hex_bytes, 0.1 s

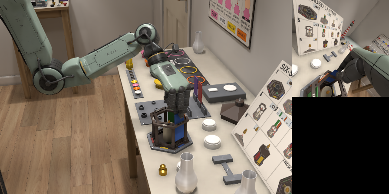R 86 572 958, 6 99 -11, 50 -13 -86, 0, tips 20 48 148, 22 65 150, 8 54 76, -13 51 67. Base. Camera 1556, -2 47 88, 100 3 0

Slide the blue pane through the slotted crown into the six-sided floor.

8027F2847800800800FF5800800800800800800800800800800800800800800800
